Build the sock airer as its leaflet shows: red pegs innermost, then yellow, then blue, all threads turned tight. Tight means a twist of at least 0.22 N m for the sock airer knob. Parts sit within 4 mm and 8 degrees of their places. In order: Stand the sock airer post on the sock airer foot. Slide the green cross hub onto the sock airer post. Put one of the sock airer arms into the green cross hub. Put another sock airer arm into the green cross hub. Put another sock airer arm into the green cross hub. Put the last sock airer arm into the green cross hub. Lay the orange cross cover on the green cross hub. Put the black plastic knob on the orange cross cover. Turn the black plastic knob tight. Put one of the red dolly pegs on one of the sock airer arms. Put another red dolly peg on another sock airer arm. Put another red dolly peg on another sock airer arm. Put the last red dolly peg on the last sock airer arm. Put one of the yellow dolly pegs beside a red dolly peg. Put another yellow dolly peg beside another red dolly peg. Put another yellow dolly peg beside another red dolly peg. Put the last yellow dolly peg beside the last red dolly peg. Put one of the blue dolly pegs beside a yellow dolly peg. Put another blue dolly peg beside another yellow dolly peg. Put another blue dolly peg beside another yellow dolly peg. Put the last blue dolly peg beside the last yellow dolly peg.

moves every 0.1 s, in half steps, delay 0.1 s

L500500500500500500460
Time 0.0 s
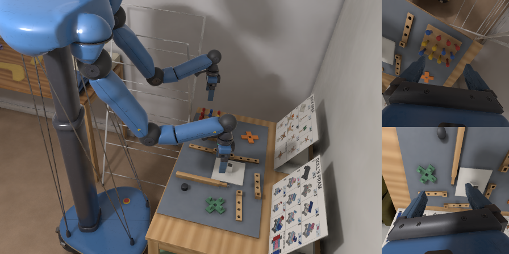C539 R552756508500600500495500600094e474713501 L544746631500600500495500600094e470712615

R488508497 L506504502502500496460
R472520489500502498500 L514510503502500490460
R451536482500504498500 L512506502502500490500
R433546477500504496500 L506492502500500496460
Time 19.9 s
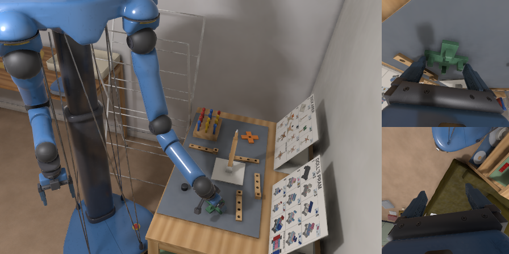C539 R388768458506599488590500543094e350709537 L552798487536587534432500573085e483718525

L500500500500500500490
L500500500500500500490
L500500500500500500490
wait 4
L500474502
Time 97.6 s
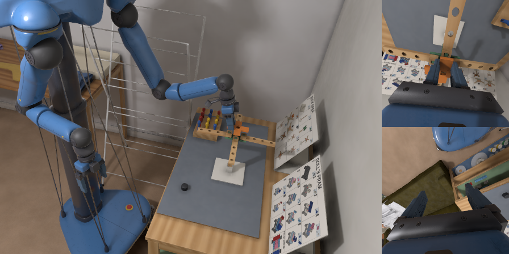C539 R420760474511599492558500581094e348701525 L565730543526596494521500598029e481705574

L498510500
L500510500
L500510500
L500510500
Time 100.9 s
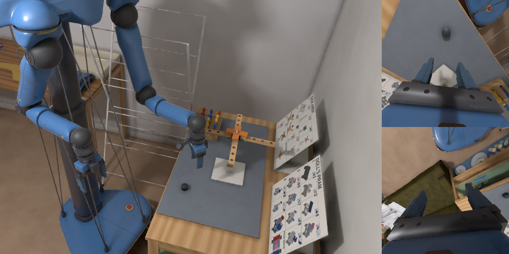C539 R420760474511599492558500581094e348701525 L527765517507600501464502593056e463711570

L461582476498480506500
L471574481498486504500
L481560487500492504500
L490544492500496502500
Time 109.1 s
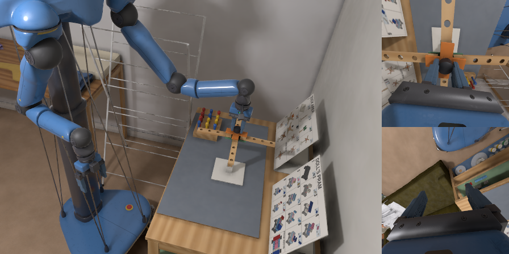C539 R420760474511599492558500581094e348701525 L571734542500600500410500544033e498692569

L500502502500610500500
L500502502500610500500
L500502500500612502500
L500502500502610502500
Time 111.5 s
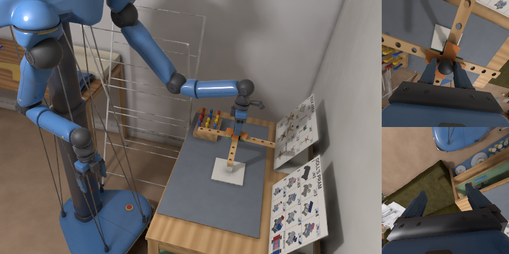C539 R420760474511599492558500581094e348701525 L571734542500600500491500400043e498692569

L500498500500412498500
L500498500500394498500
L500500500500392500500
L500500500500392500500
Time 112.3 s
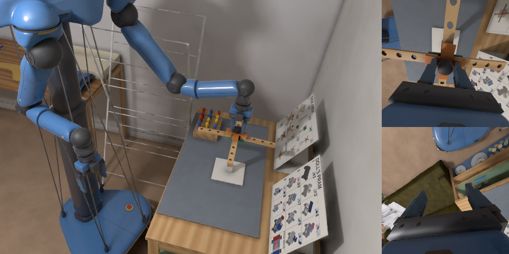C539 R420760474511599492558500581094e348701525 L572734542501600501598499480043e498692569

L500500500498390500500
L500500500500392500500
L500498500500392500500
L500498500500392500500
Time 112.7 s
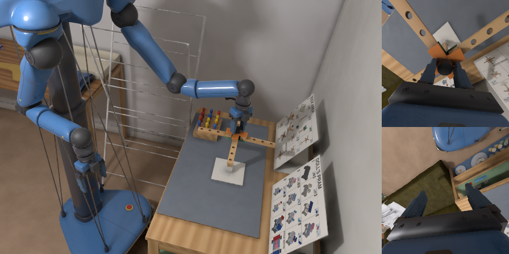C539 R420760474511599492558500581094e348701525 L572734542500600501582499558043e498692569

L500500500500390500500
L498500500500392500500
L498500500500392500500
L500500500500392500500
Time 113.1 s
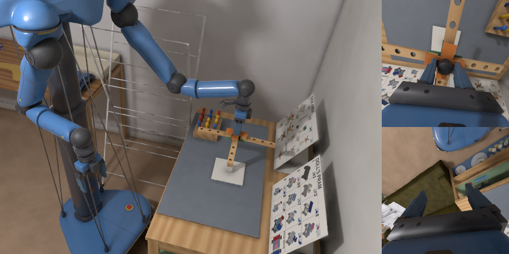C539 R420760474511599492558500581094e348701525 L571734542500600501513499599043e498692569

L500500500500392500500
L500500500498392500500
L500500500498392500500
L500498500500392500500
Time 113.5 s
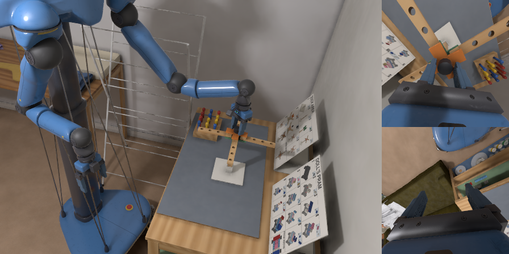C539 R420760474511599492558500581094e348701525 L572734542499600500444500583043e498692569

L500498500500392500500
L498500500500392500500
L498500500500392500500
L500500500500392500500
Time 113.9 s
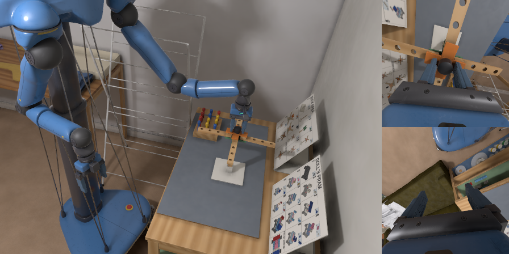C539 R420760474511599492558500581094e348701525 L571734542499600499400500506043e498692569

L500500500500390498500
L500500500500390498500
L500498500500400500460
L500498500500438500460
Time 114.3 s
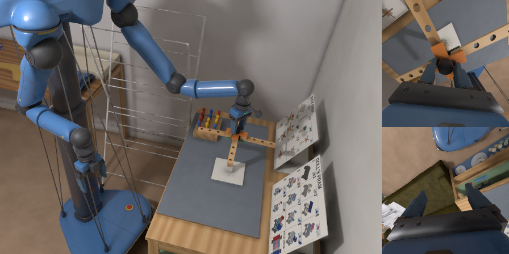C539 R420760474511599492558500581094e348701525 L571734542501600499428500431043e498692569

L500500500500476500460
L500500500
L500498500500500500461
hold
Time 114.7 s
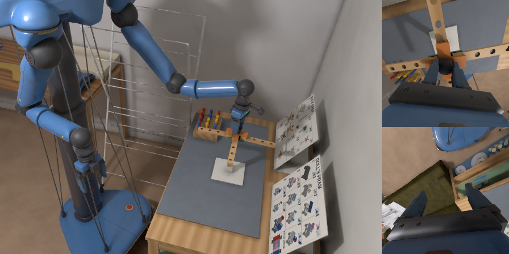C539 R420760474511599492558500581094e348701525 L571734542501600500442500418033e498692569

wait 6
L500496500
hold
hold
L498496500500546500500
L498496500500592500500
L498496500500606500500
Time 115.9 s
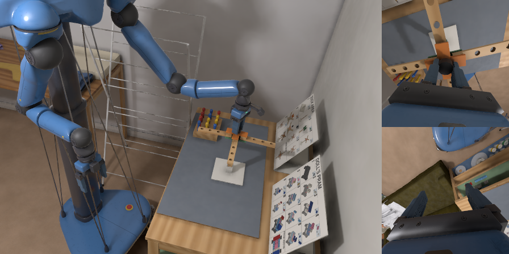C539 R420760474511599492558500581094e348701525 L572734542500600500431500427033e498692569

L500498500500606500500
L500498500500608500500
L498496502500608500500
L498496502500610500500
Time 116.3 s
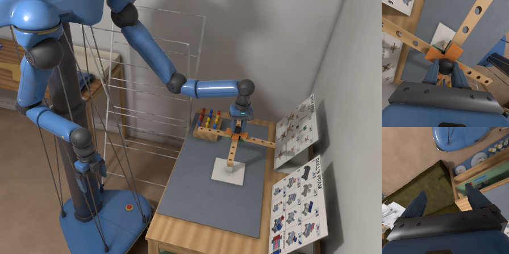C539 R420760474511599492558500581094e348701525 L572734542500600499400500500033e498692569

L500498500502610500500
L500498500502608500500
L498498500500608498500
L498498500500608498500
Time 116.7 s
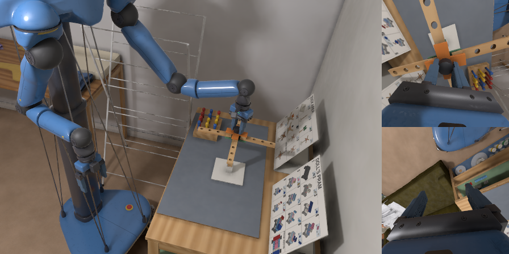C539 R420760474511599492558500581094e348701525 L572734542500600500432500573033e498692569

L500498500502610500500
L500498500502610500500
L500498502500608498500
L498498502500608498500
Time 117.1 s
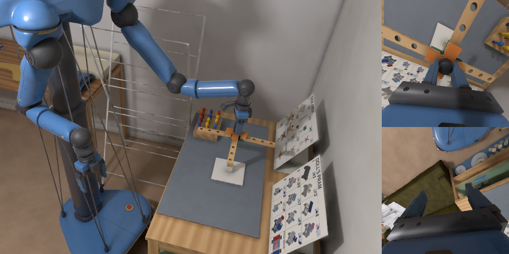C539 R420760474511599492558500581094e348701525 L572734542500600500508500600033e498692569

L500496500502608498500
L500496500502608498500
L500496500502610500500
L500496500502608498500
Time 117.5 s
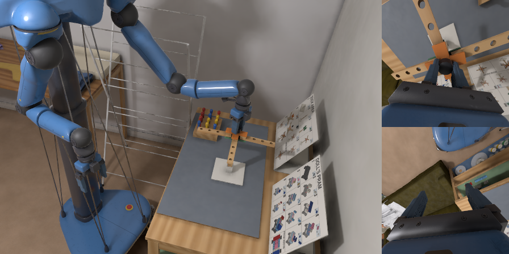C539 R420760474511599492558500581094e348701525 L571735542500600499578500562033e498692569

L500496500502608498500
L500498500500608498500
L500498502500610498500
L500498502500610498500
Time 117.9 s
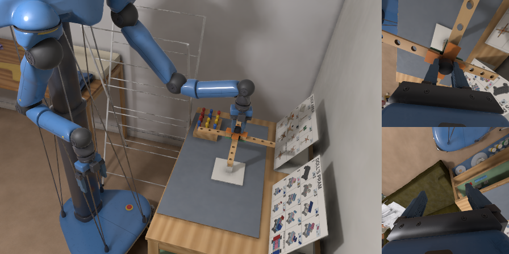C539 R420760474511599492558500581094e348701525 L571735542500600500599500485033e498692569

L500498500500608498500
L500498500502608498500
L500498500500610498500
L500498500500608498500
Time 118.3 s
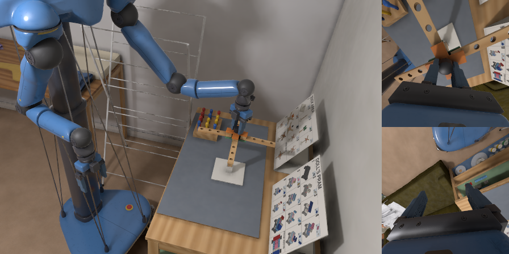C539 R420760474511599492558500581094e348701525 L572735542500600500556500417033e498692569

L498496500500600498511
L498496500500564500500
hold
L500498500
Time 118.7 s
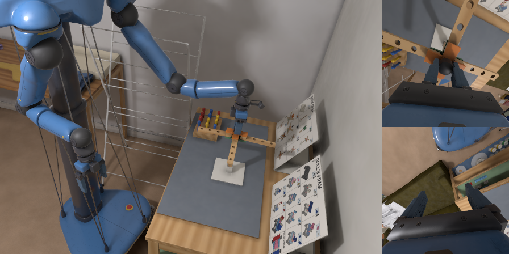C539 R420760474511599492558500581094e348701525 L571735542500600499492499400035e498692569

L500500500500492500500
L500500500500454500500
L500500500500414500500
L498500500500396500500
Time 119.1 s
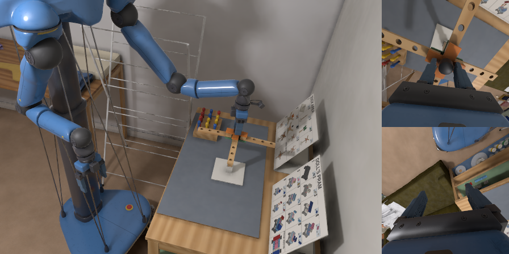C539 R420760474511599492558500581094e348701525 L572734542500600499505499400044e498692569

L498500500500392500500
L500500500500392500500
L500500500500392500500
L500498500500392500500
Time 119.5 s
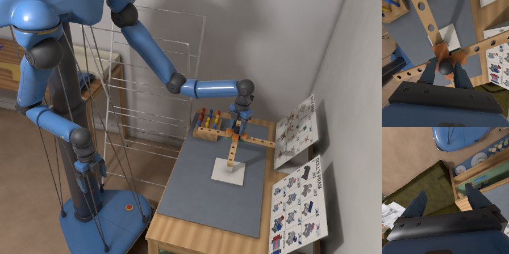C539 R420760474511599492558500581094e348701525 L571734542501600500575499434044e498692569

L500500500498392500500
L500500500498392500500
L500500500500390500500
L500498500500392500500
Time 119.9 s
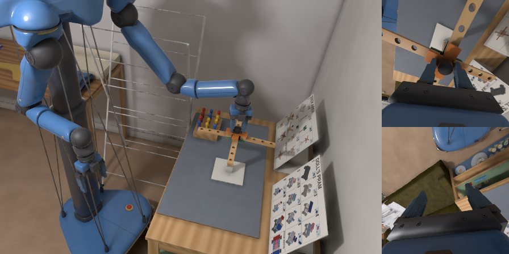C539 R420760474511599492558500581094e348701525 L571734542501600499599499511044e498692569

L500498500500392500500
L500500502498392500500
L500500500498392500500
L498500500500392502500
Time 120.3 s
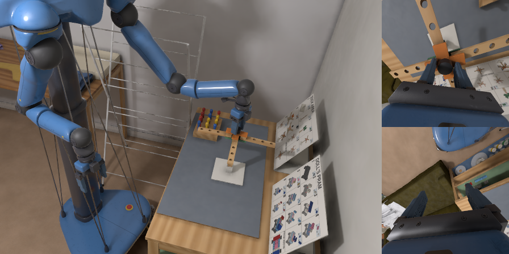C539 R420760474511599492558500581094e348701525 L572734542501600500560500580044e498692569

L498498500500392502500
L500498500500392500500
L500500500498390500500
L500500500498392500500
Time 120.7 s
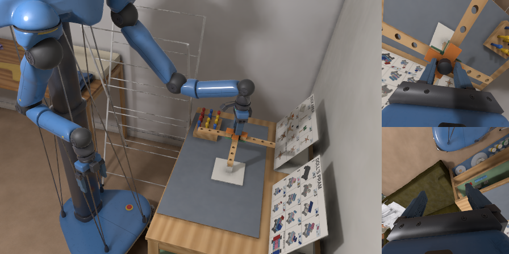C539 R420760474511599492558500581094e348701525 L571734542500600500482500598044e498692569

L500500502500392500500
L500500500500392500500
L500500500500392500500
L500498500500392500500
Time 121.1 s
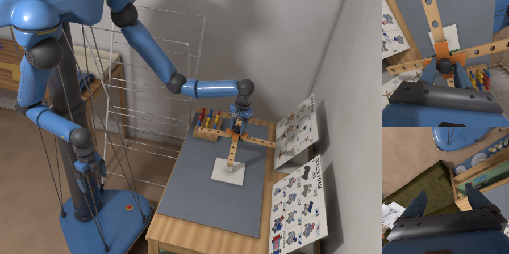C539 R420760474511599492558500581094e348701525 L572734542500600500416500554044e498692569

L500498500500392500500
L498500500498392500500
L498500500498392500500
L500500500500390500500
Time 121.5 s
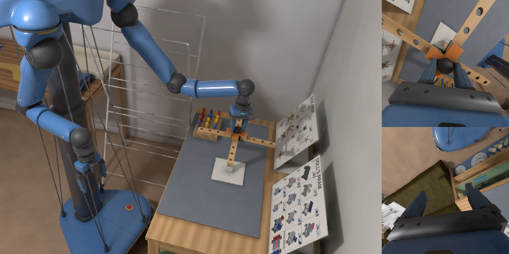C539 R420760474511599492558500581094e348701525 L571734542500600499403500475044e498692569

L500498500500398500460
L500498500500436500460
L500500500500478500460
L500500500500496500466
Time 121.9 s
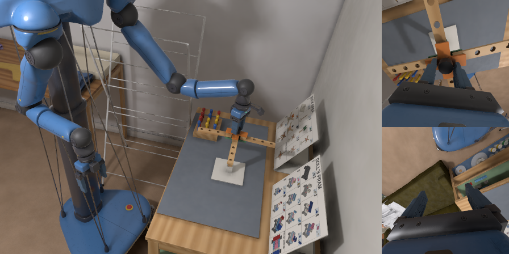C539 R420760474511599492558500581094e348701525 L571734542501600499441500420034e498692569

L500500500500500500500
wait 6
L500502500
hold
hold
L500502500500546500500
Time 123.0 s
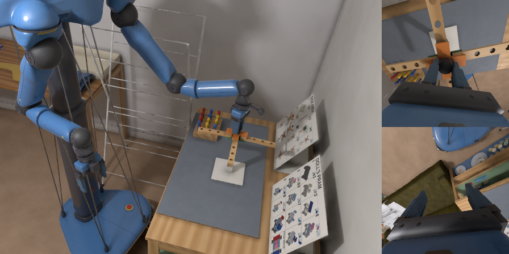C539 R420760474511599492558500581094e348701525 L571734542501600499442500419033e498692569

L500502500500592500500
L500502500500608500500
L500502500500610500500
L500502500500610500500
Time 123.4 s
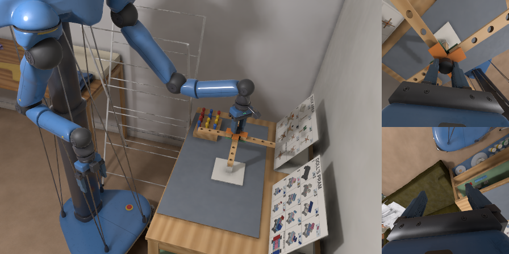C539 R420760474511599492558500581094e348701525 L571734542500600499408500460033e498692569

L500502500500610500500
L500502500500610500500
L500502500500610500500
L500502500500610500500
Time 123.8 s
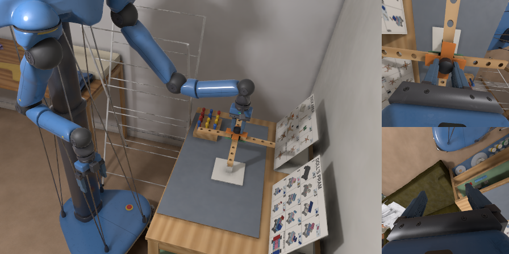C539 R420760474511599492558500581094e348701525 L571734542500600499408501540033e498692569

L500502500500606500500
L500502500500580500500
L500502500500552500500
L498502500500540500500
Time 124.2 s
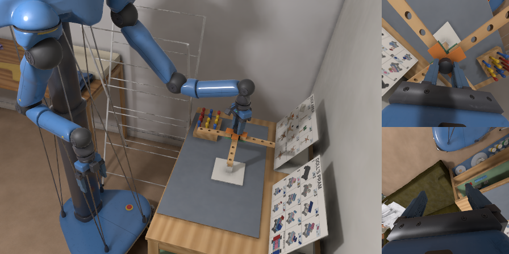C539 R420760474511599492558500581094e348701525 L572734542500600499458501591033e498692569

L498502500500538500500
L500502500500536500500
L500502500500542500500
L500502500500568500500
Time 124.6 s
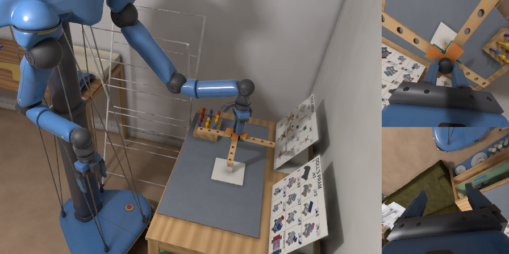C539 R420760474511599492558500581094e348701525 L571734542500600499485501599033e498692569

L500502500500588498500
L500502500500576498500
L500502500500552500500
L500502500500540500500
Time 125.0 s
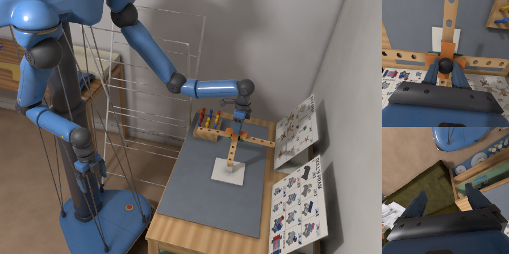C539 R420760474511599492558500581094e348701525 L571734542500600499538501593033e498692569

L500502500500536500500
L500502500500536500500
L500502500500542500500
L500502500500566500500
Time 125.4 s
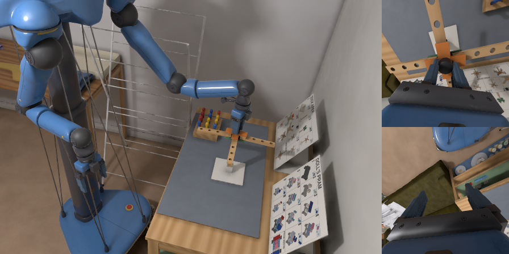C539 R420760474511599492558500581094e348701525 L571734542500600499563500578033e498692569

L500502500500588500500
L500502500500576500500
L500502502500552500500
L500502502500540500500
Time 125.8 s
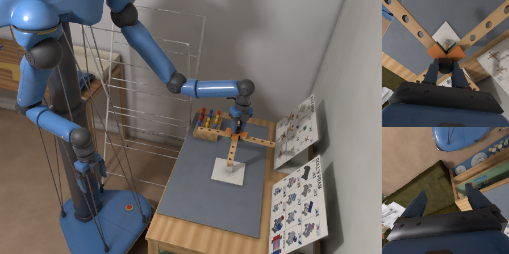C539 R420760474511599492558500581094e348701525 L571734542500600500594500535033e498692569

L500502500500536498500
L500502500500536498500
L500502500500542500500
L500502502500566500500
